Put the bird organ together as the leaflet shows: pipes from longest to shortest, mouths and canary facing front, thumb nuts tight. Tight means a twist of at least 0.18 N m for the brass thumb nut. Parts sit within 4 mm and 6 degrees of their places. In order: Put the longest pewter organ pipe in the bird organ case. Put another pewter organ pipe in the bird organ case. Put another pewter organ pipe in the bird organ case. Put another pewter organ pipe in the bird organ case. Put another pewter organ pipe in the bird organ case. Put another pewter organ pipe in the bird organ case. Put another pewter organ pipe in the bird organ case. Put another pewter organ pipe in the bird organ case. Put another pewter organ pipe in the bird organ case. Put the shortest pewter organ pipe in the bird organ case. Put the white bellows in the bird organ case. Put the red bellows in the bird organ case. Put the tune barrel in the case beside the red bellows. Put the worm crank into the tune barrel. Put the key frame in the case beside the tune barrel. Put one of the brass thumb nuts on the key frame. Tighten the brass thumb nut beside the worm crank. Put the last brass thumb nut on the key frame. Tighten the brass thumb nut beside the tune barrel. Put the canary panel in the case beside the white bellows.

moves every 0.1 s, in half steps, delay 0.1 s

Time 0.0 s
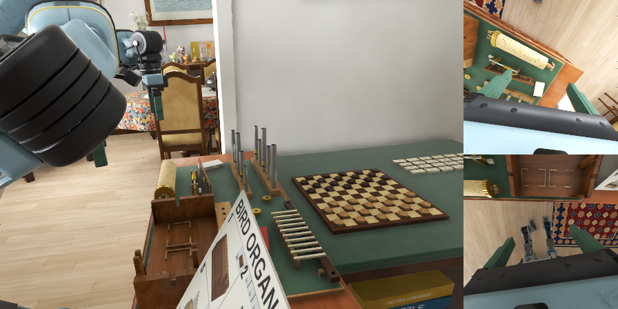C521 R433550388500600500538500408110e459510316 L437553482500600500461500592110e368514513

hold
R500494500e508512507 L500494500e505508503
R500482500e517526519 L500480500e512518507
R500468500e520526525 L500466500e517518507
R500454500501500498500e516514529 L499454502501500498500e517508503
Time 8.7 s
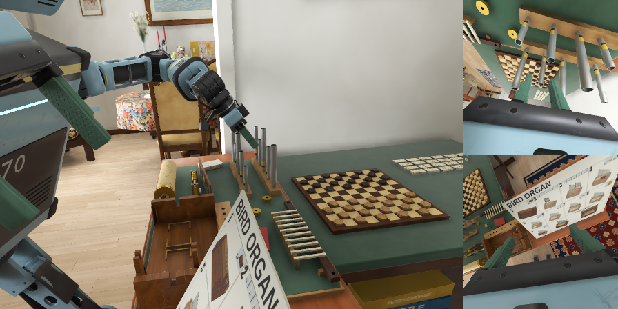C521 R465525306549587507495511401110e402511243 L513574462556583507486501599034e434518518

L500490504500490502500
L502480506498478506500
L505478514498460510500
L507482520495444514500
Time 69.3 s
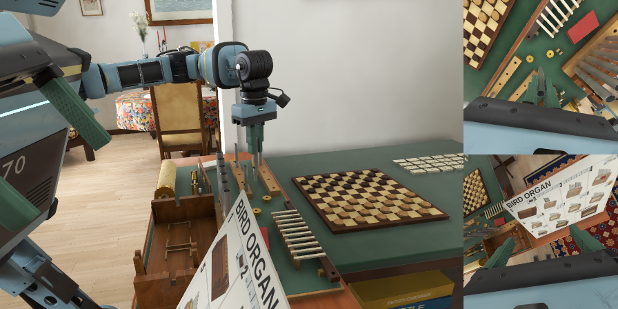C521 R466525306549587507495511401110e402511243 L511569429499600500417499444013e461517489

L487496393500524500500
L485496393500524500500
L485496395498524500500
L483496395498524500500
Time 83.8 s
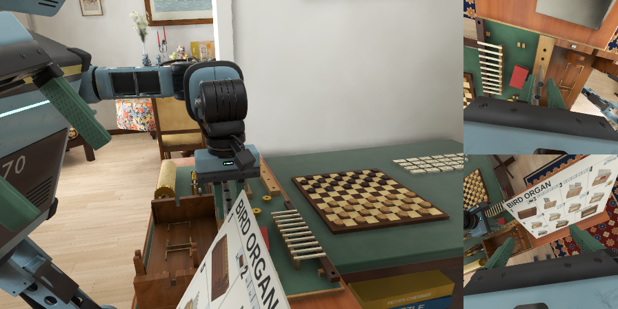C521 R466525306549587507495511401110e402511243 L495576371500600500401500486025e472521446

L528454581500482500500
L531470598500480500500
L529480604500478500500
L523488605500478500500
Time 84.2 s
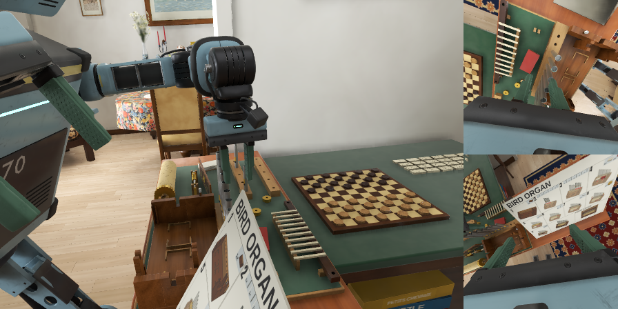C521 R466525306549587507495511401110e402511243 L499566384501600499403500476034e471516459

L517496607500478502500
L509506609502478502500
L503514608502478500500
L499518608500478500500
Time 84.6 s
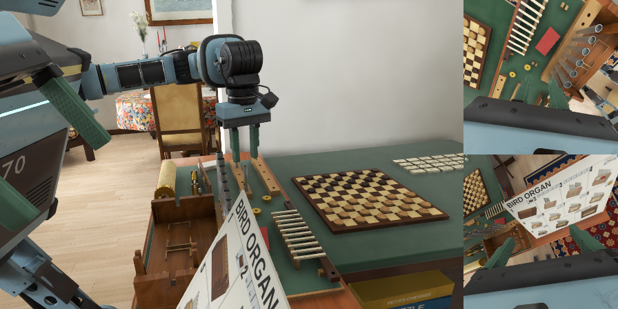C521 R466525306549587507495511401110e402511243 L504564410500600499409500459034e466517478

L497518608500478500500e454504584
L497516608500478500500
L497516608500478500500
L495520608500478502500
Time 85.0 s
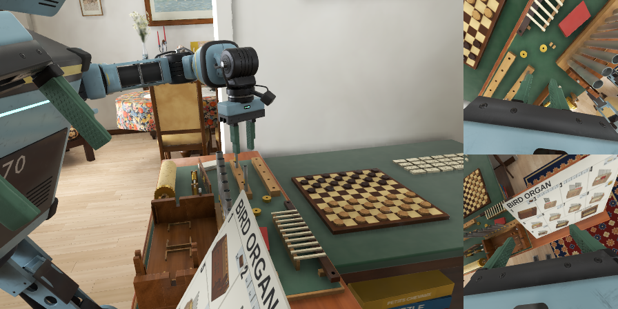C521 R466525306549587507495511401110e402511243 L504568434501600499417500444034e457518496

L493520608502480500500
L491520606502480500500
L491520606500478500500
L491520606500478500500
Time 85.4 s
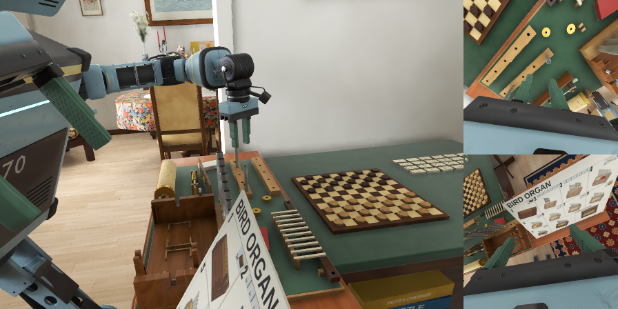C521 R466525306549587507495511401110e402511243 L502572458500600500427500431034e445521510

L489522608500478500500e444502541
L487522605500478500500e444500537
L487522595500480500500e455502528
L491522572500486500500
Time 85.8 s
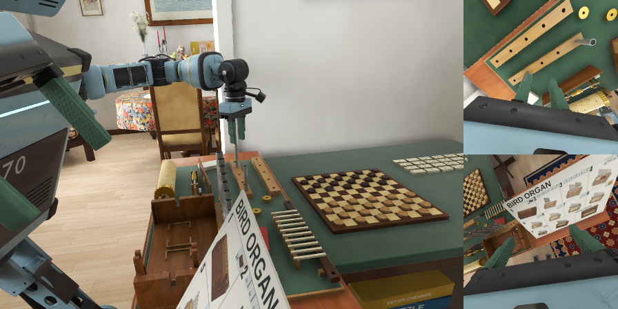C521 R466525306549587507495511401110e402511243 L500577481501600499440500420034e432522520

L494516544500492500500
L497508520
L500502506502498500500
hold
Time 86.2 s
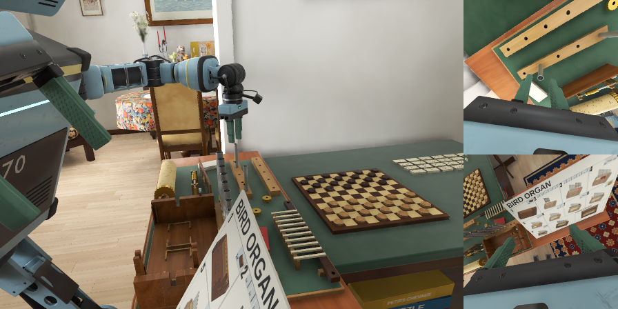C521 R466525306549587507495511401110e402511243 L499580492500600499446499416034e427523523

L500500498
hold
hold
L500510498
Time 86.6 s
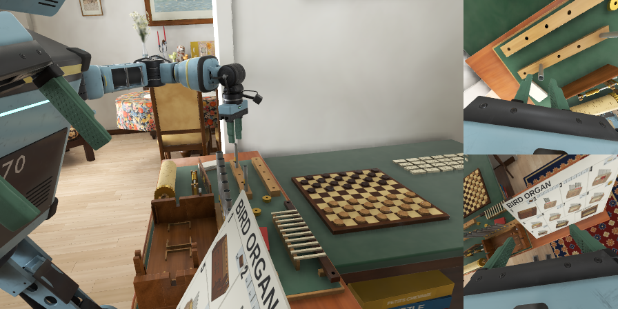C521 R466525306549587507495511401110e402511243 L499580492500600500447500416034e427523522

L500524498
L500538500
L502546500
L502546500
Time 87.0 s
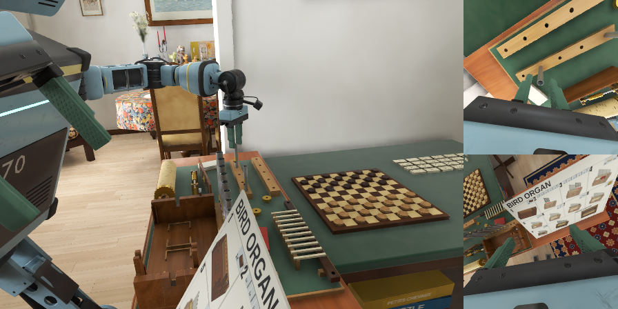C521 R466525306549587507495511401110e402511243 L499586492500600500447500416034e427524522

L500538500
L500522500
L500508500
hold
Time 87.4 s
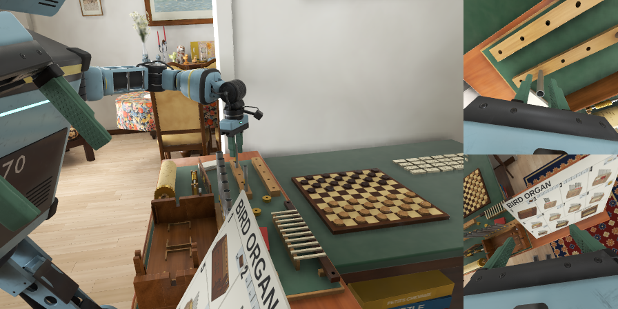C521 R466525306549587507495511401110e402511243 L499593492500600500447500415034e428527522

L500500500500500500466
hold
hold
hold
hold
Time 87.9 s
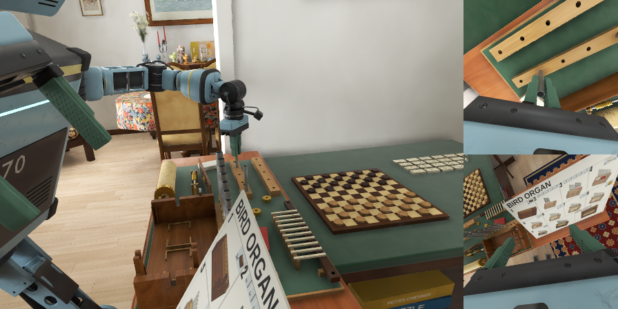C521 R466525306549587507495511401110e402511243 L499593492500600500447500415012e428527522

L500488500
L500472500
L500458498
L500448498
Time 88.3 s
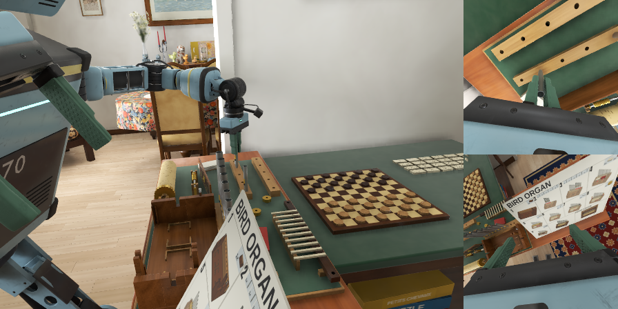C521 R466525306549587507495511401110e402511243 L499591492500600500447500416011e428526522

L499452470500504500500
L495464432500508500500
L495474406500512500500e533490482
L495482396500512500500e543490474
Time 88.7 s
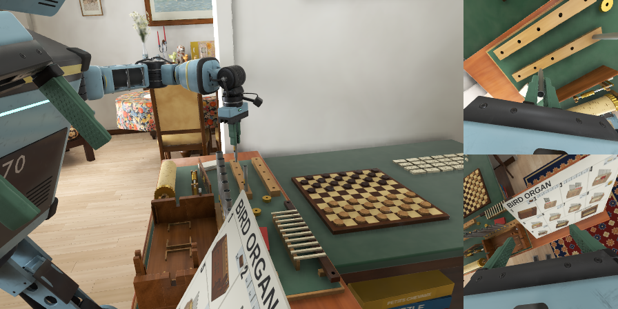C521 R465525307549587507495511401110e402511243 L499581484501600500444500417011e429524521

L495488392500512500500e550494468
L497490392500512500500e554496461
L501488392500512500500
L505488392498512500500
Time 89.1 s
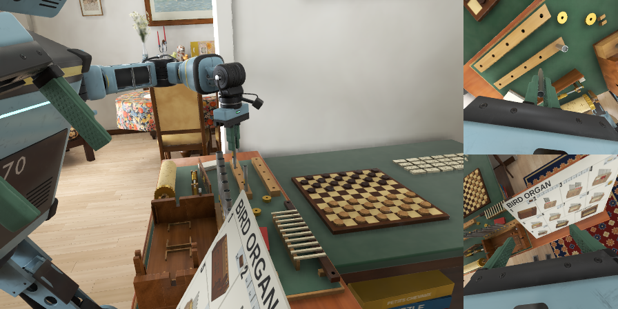C521 R466525306549587507495511401110e402511243 L497577461501600500437501423011e440522514

L507490392498512502500
L511486392500512500500
L515486393500512500500e560490427
L517486393500512500500e556488421
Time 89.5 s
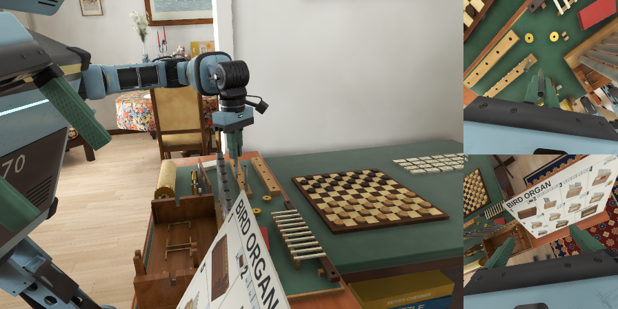C521 R466525306549587507495511401110e402511243 L499575438500600500430500429011e453522501

L517488393500512500500e552490414
L517488393500512498500
L515490393500512498500
L513488393498512500500
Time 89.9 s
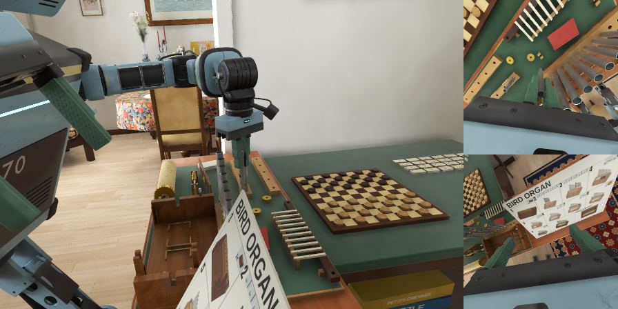C521 R466525306549587507495511401110e402511243 L502572414500600500424500436011e465520482

L509494392498512500500
L505498392500512498500
L501498392500512498500
L497500390500512500500
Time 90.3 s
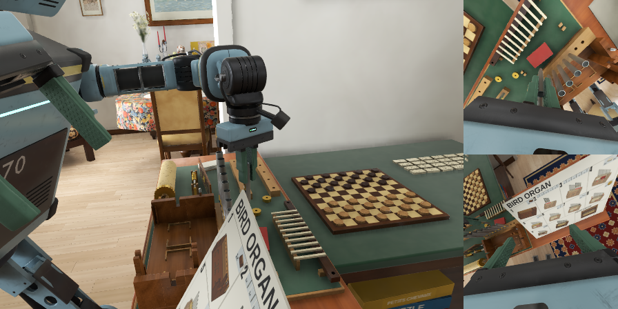C521 R466525306549587507495511401110e402511243 L504570390500600500418500443011e471519461

L493506392498512500500
L489512395498512500500
L481524431500510498500
L469538476
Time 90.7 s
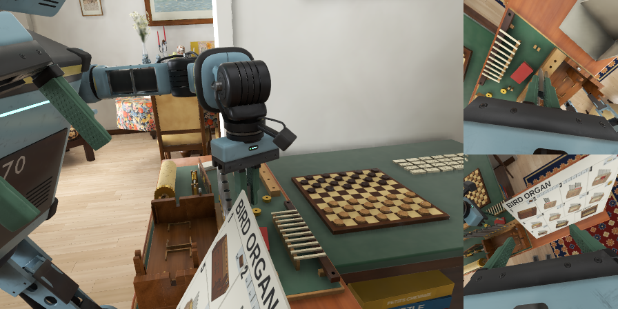C521 R466525306549587507495511401110e402511243 L502572367500600500413500451011e471520438

L470540509
L475532515
L483520511500500502500
hold
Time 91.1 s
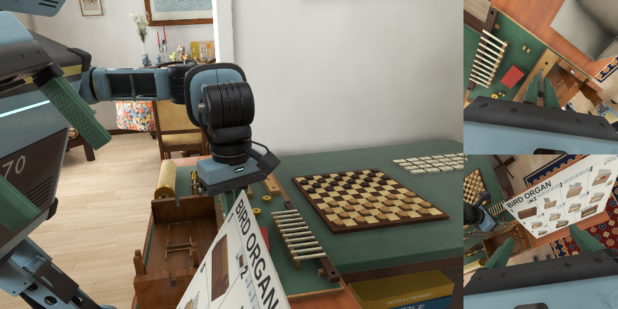C521 R466525307549587507495511401110e402511243 L496579365501600500412501452011e471524439

hold
hold
hold
L500502500
L500508500
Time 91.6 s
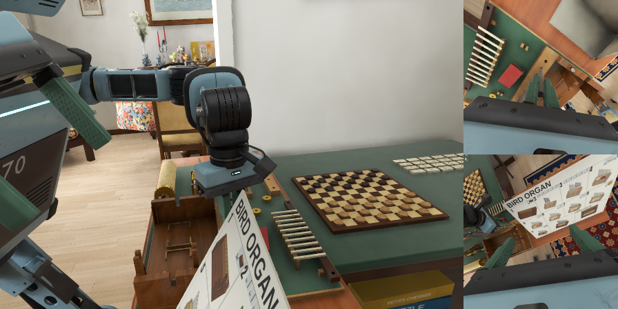C521 R466525306549587507495511401110e402511243 L496580365500600500412500453011e472524439

L498512500
L498512500
L500510500
L500512500
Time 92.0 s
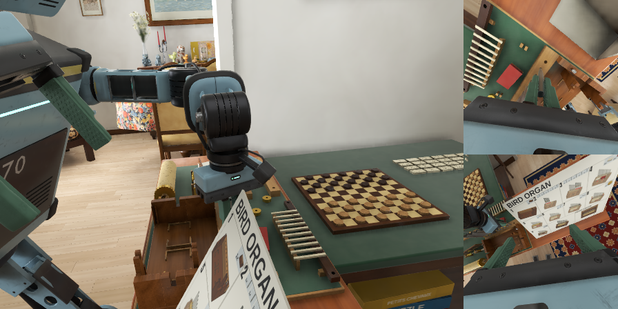C521 R466525306549587507495511401110e402511243 L495582365500600500412500453011e471525439

L500512500
L500510500
L500510500
L500512500
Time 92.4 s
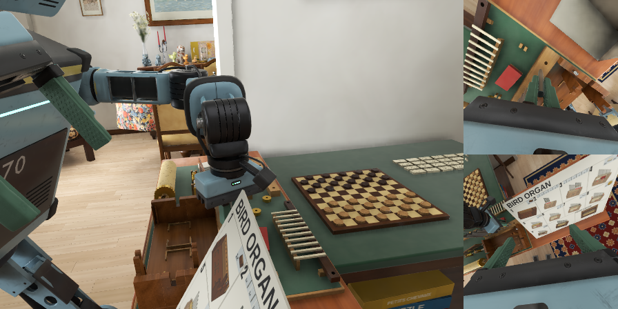C521 R466525306549587507495511401110e402511243 L495585365500600500412500453011e471527439

L500510500
L500506500
hold
hold
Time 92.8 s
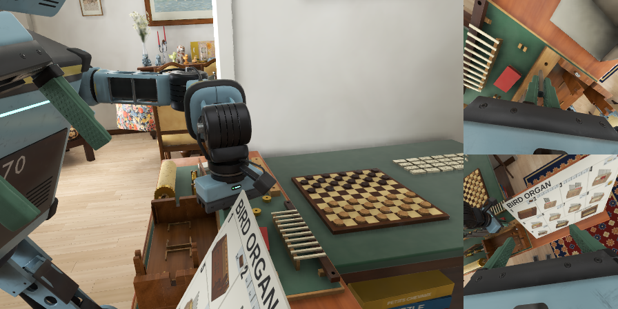C521 R466525306549587507495511401110e402511243 L495587365500600500412500453011e471528439

hold
L500500500500500500513
hold
hold
hold
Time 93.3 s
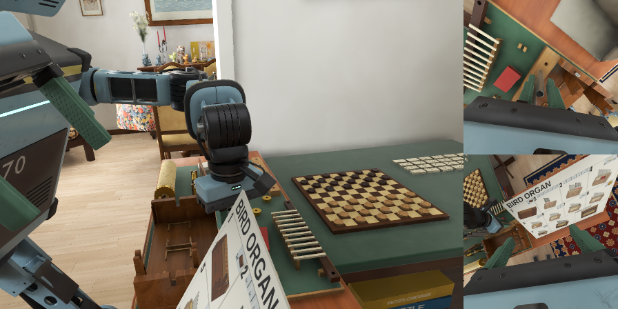C521 R466525306549587507495511401110e402511243 L495587365500600500412500453024e471528439

L500490500
L500472500
L502450502
L502434504
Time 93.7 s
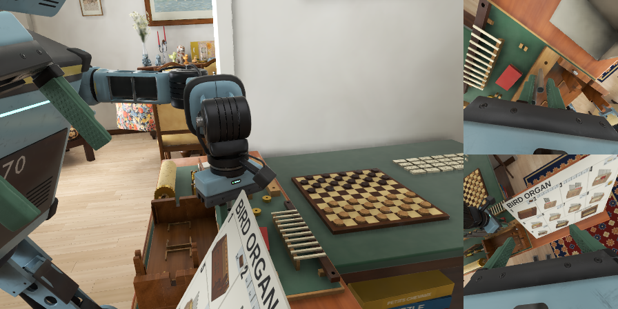C521 R466525306549587507495511401110e402511243 L495583365500600500412500453024e471526439

L511434525500498500510
L523444557500494500500
L534460584500492500500
L533474596500490502500
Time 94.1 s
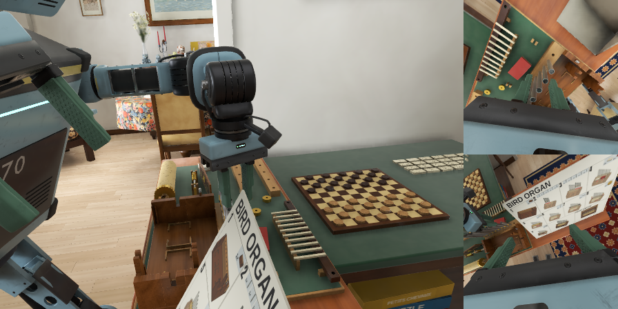C521 R465525306549587507495511401110e402511243 L498571371501600500413501451034e472520445

L529490602500490502500e494490582
L523506601500490500500
L513520603500490500500
L507530600500492500500
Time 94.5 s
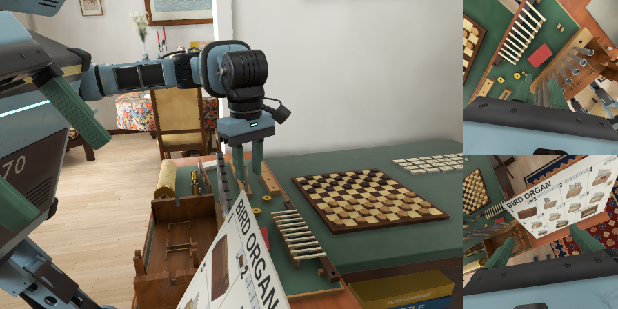C521 R466525306549587507495511401110e402511243 L505569396500600500417500444034e471518463

L505534600500492500500
L501534600500490502500
L499530602500490502500
L497526604500490500500
